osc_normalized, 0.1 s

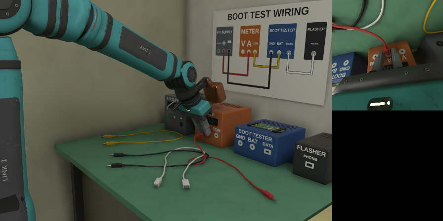R 649 270 50, 47 14 -87, -27 96 0, 22. Camera 152 -617 344, 36 91 -22, 93 -37 0

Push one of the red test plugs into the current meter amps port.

[-0.002, 0.000, 0.000, 0.000, 0.000, 0.000, 0.59]
